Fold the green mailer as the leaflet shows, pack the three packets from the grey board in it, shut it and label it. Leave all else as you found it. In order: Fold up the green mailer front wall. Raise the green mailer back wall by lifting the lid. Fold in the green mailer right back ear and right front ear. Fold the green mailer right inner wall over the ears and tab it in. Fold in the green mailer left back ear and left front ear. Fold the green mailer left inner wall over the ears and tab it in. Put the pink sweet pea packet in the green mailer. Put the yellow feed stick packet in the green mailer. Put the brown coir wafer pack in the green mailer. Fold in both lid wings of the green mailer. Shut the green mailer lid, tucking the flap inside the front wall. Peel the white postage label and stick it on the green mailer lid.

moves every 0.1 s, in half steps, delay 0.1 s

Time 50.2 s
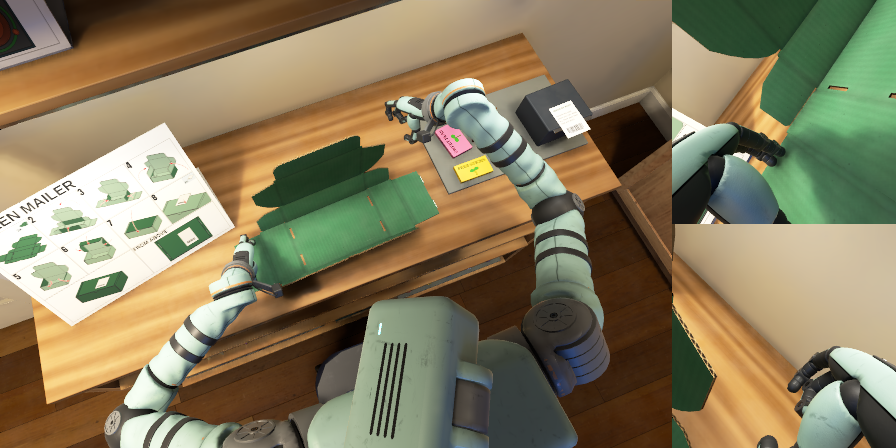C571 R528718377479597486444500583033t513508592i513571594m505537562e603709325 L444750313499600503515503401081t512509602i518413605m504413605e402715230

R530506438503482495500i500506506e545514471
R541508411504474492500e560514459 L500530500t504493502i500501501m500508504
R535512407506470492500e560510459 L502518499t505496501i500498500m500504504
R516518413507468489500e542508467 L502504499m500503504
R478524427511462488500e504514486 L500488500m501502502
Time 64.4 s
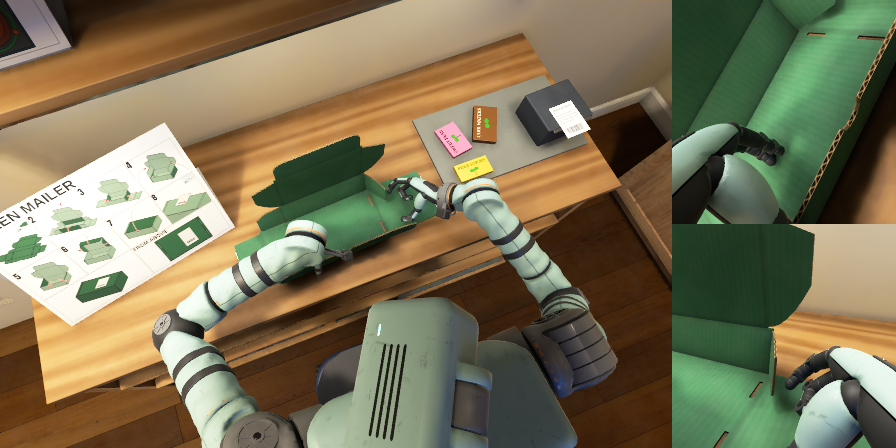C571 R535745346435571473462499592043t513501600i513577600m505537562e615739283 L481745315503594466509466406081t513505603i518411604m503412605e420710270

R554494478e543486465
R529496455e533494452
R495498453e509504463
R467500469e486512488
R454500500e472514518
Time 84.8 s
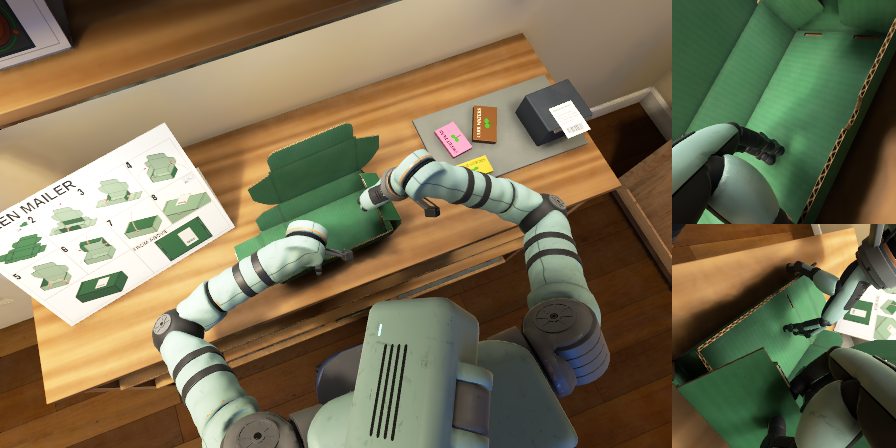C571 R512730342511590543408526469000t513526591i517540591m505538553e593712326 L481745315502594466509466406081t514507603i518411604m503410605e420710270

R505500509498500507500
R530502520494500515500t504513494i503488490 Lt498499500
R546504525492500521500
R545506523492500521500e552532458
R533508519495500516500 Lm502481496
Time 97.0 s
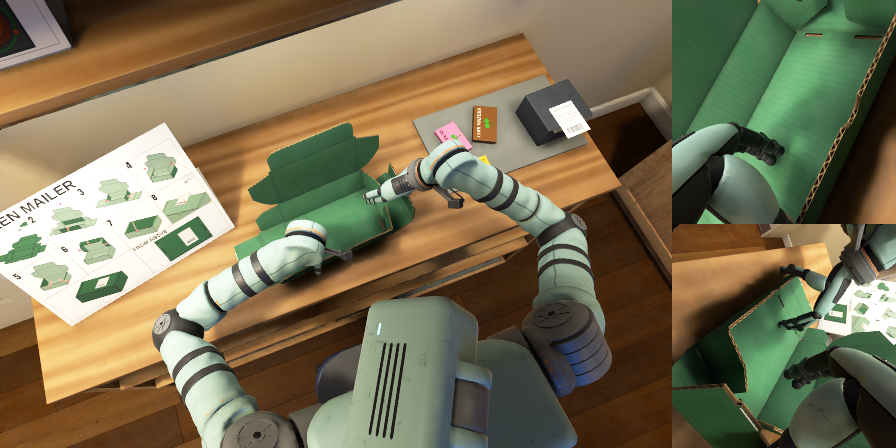C571 R522731347494593537406507468081t513490603i518589604m503590605e606719317 L481745316503594466509466406081t514507602i518411604m503411605e420710270

R511476507484510501500t500509501i500493501m500493500
R520462510473516502500t500513501i500488501m500488500
R528454514463522502500t500506500i500488500m500489500
R527470519460528500500t500505500i500496500m500496500
R523494524460532500500t499503500i500497500m500495500
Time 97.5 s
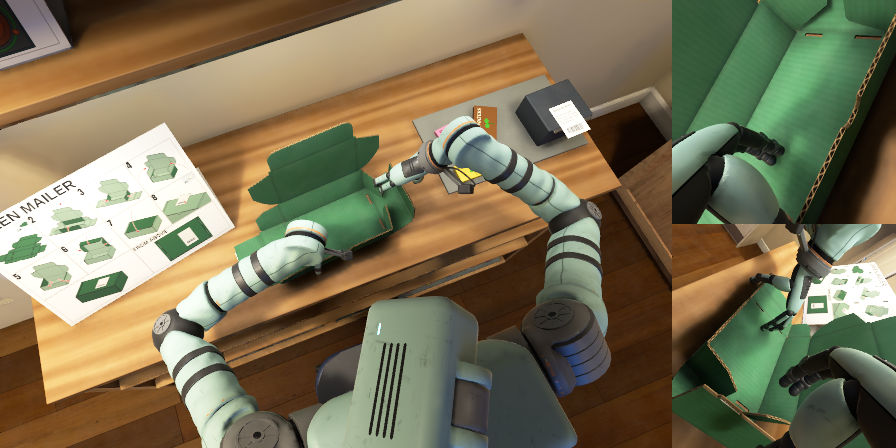C571 R528722349498599511401499485063t513501605i518576605m503578605e611709322 L481745316503594466509466406081t514507602i518411604m503411605e420710270

R521506527458532499500t500509500i500495500m500497499
R523510526458534499500t500501500i500498500m500498500e508490499
R526510527458536499500t500506500i500496500m500498500e510494497
R526512527458536499500t500497500i500501500m500499500
R523514526458536499500i500501500
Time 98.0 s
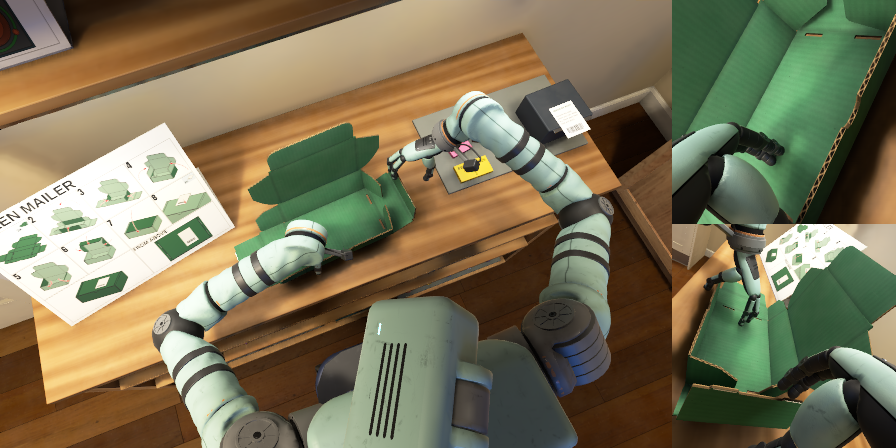C571 R535724355495596471402501518054t513507605i518573605m503575605e613705322 L481745316502594466509466406081t514507602i518411604m503411605e420710270

R519516527458536499500
R505526530458536505500
R492536532462536512500
R478544535465538516500
R468550538466540519500
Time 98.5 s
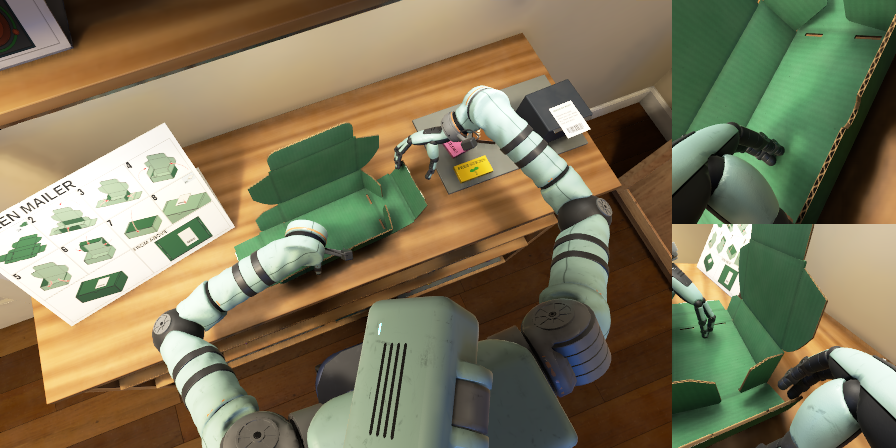C571 R535732362473576441414508550058t513504605i518574605m503574605e611709321 L481745316502594466509466406081t514507602i518411604m503412605e420710270

R466552536466538519500
R464550533468536519500
R465542522476530516500
R466532511484522509500 L497522497m502480496
R457516497490512501500 L497522499
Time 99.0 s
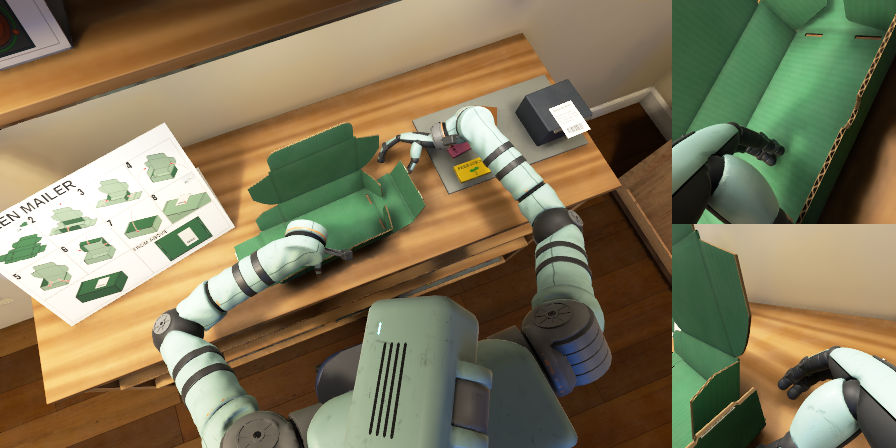C571 R525744369444553436430512571058t513504605i518574605m503574605e603719319 L481745316502594466509466406081t514507602i518411604m504412605e420710270

R446502484492504496500 L497522499
R446490477491500490500 L496522499
R452484476488500489500 L496522501
R466484473491500490500 Lm501478495
R481490468494500494500t501501500 L496522499m501476494
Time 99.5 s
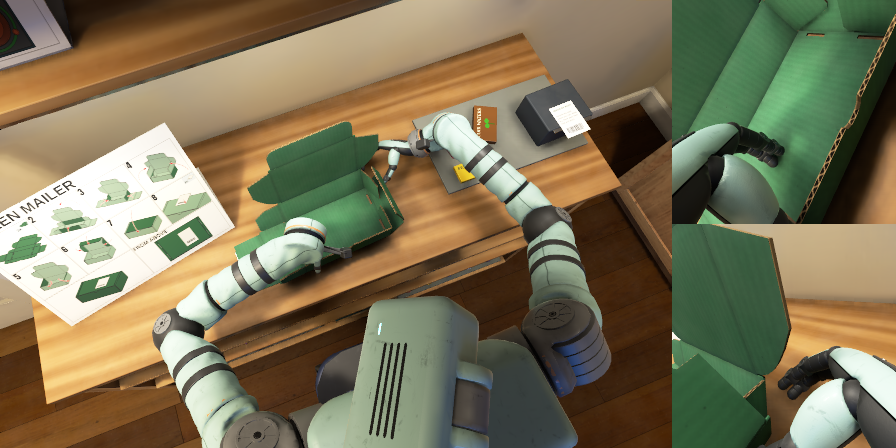C571 R513742362447551432433524570058t511504605i518574605m503574605e600718321 L481745317503594466509466406081t514507602i518411604m504415606e420710270

R495494466 L496522499m500475494
R503496465497500499500
R504498467t502500500 L497522499m499473493
R499500471t503500500 Lm499472493
R493500479 Lm499472492
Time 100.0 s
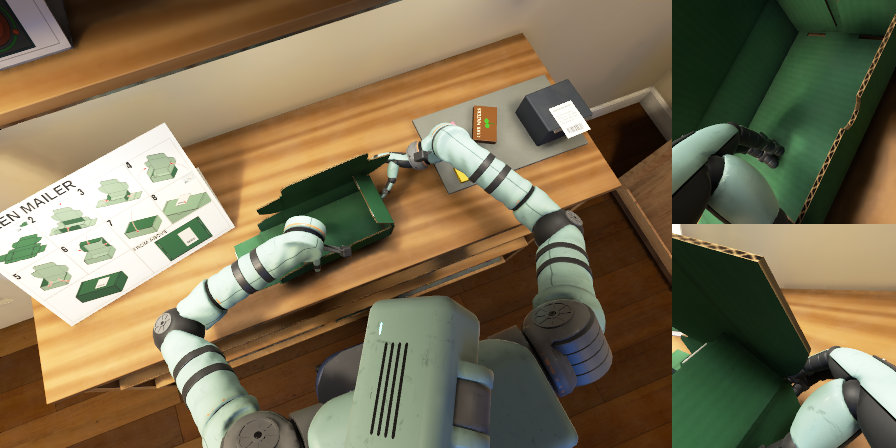C571 R513741354447551432434526570060t511504604i517577605m503577605e606719318 L481745317503594465509465407081t513507602i518411604m504416606e420710270

R488500483500502500500t503496500i500500501m500501500 Lm499470492
R492500488502512499500m500500501 Lm499469491
R500500494504524499500t505496500
R508500498506542498500i501497500m501498501e538514467 Lm499468490
R510500499508554498500t508499501e543518457 Lm499467490
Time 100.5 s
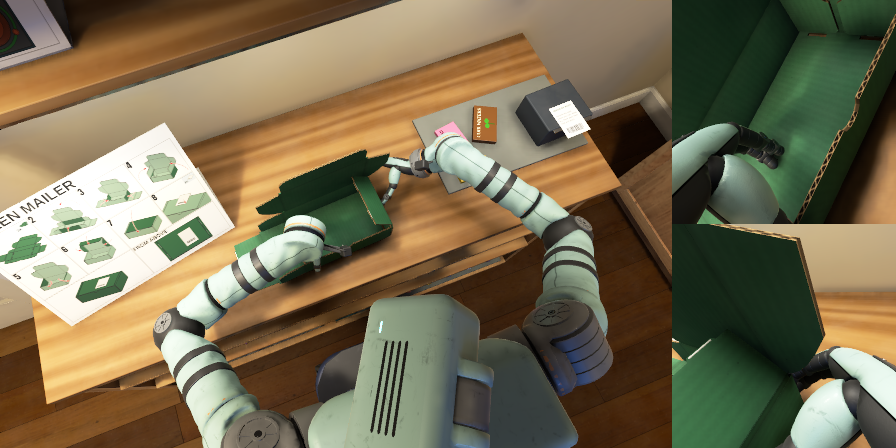C571 R514741353436553444448524582067t509500604i518578606m503579606e612720313 L481745317503594465509465407081t513507602i518411604m504416605e420710270

R509498495512550498500m500497500e534518457 Lm499467490
R506496485516540497500t507504501i500501500e524524457 Lm500467489
R507494470528530495500t505505501m500495500
R509490461540522493500t504504500i499502500 Lt500502501m501466489
R502486468549512495500t504504500i499494500 Lt500503501
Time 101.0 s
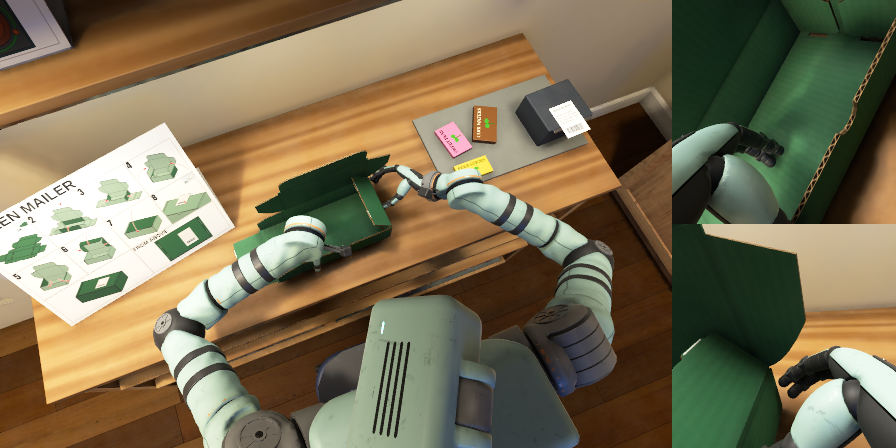C571 R519739349425563480478504597055t509508604i518578606m504574606e620726300 L481745317503594466509465407081t513507603i518411604m502411604e420710270

R495484478556502497500t505514499i499485500m500494499 Lt500503500
R493484485558496496500t506524496i500476498m500489498 Lt500502500m501472490
R492486488557492494500t507528493i500477496m500486497 Lm502473491
R488490489555484488500t505489501i500505500m500501501
R486492490553478481500t504480503i500510501m500502501 Lm502474492
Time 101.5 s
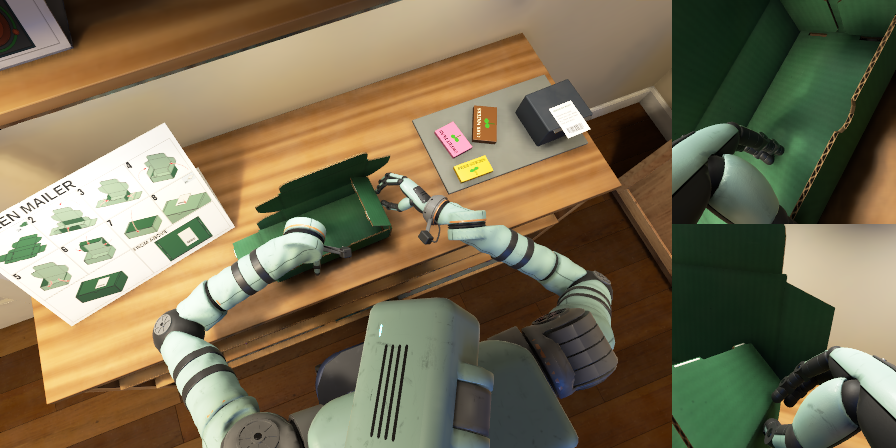C571 R518734344429569512470455584014t510532600i517555604m504562604e621732290 L481745317503594466509466406081t513511603i518411604m503410603e420710270

R485496492549474478500t505469504i500516502m500506502 Lm502475493
R482498491545470477500t508475501i500506500m500503500 Lm502476493
R481498494542468474500t510481500i500502500
R481500494539464471500t510490500i500498500m499500500 Lm503477494
R484502495538462473500t504512500i500494499m500496499
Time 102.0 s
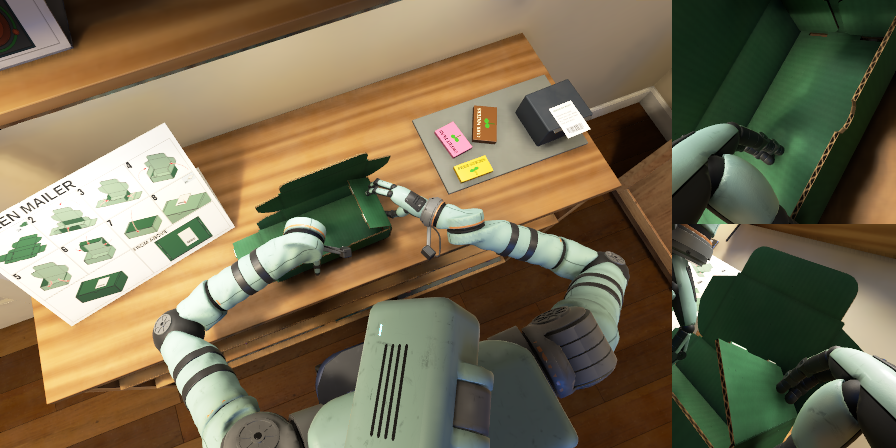C571 R515733342440576525437437545058t512498604i517569605m504568605e626719302 L481745317502594466509466406081t513511603i518411604m503410603e420710270

R486504496534460476500t502532497i500485498m500491498 Lt499499500m503478495
R488506495532456477500t502545491i500479495m500488497
R488504495532456477500t503534494i500486498m500493499 Lm503479495
R487504494532454481500i500492498m500493499 Lm504479496
R487504492530454484500t507518497i500500501m500498501 Lm505480496
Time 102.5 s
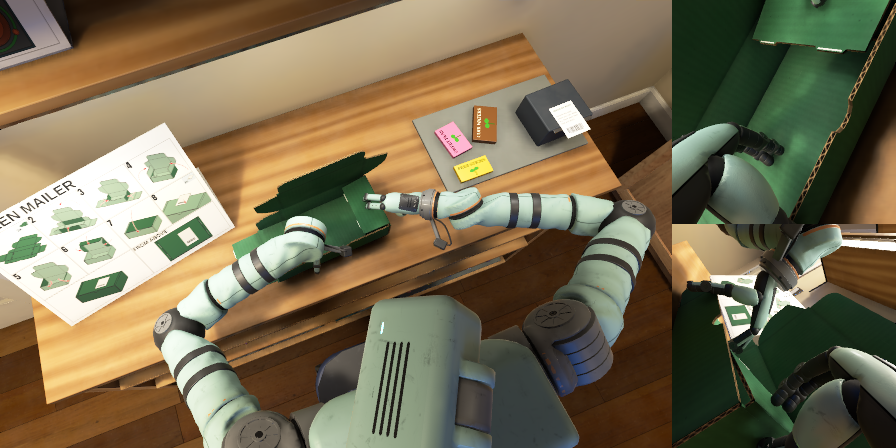C571 R514736340446579528416446494026t508516604i517552603m503557603e626694318 L481745317502594466510466406081t512510603i518411604m501411604e420710270

R487504494523464486500t507512498i500504501m500500501
R488508495515476489500t506508499i500506501m500503501 Lt501500500m506480496
R489508499509488495500t505506500i500506501m500503501 Lm507481497
Rt505504500i500505501m500503501
R489504499498498501500t505502500i500504501m500503501 Lm507482497
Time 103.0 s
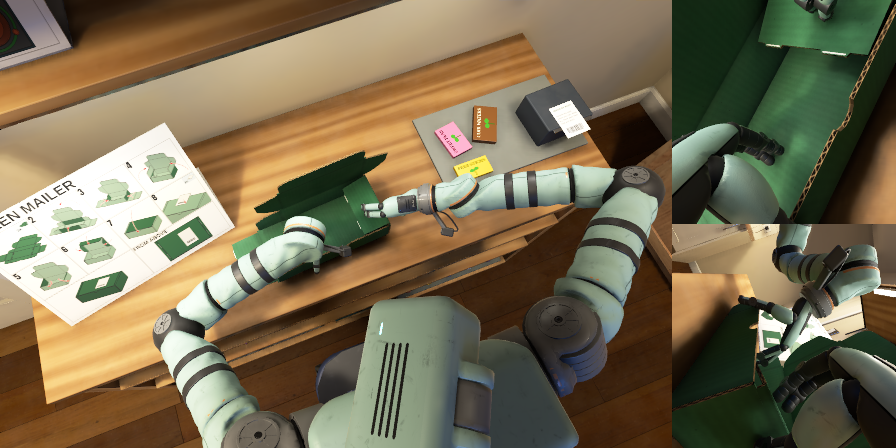C571 R514736339447579530416455471033t510513604i517559604m503558604e621682324 L480745317502594466510466406081t513510603i518411604m503411604e420710270

R490504501i500503501
Rt505503500i500502500 Lm507483497
Ri500502500m500501500
Rt503503501
hold
